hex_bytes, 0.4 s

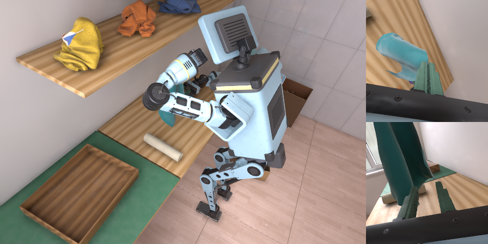R 85 975 1268, -71 0 -71, -71 0 71, 33. L 42 766 1146, -44 79 43, -15 -53 83, 2. Base. Camera 1149, 7 69 72, 99 -10 0

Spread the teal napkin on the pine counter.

79E8C7907962809801B30800800800800800800F3F800800800
